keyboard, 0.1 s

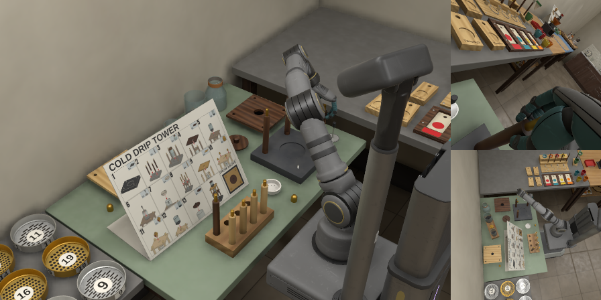R 307 1066 1485, 0 100 0, 91 0 -42, 17, tips 11 24 104, 20 53 105, 5 53 105. Base. Camera 1237, 0 63 77, 100 1 0

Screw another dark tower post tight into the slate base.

> q12 z4 thumb 0 -2 0 index 0 2 0 middle 0 2 0
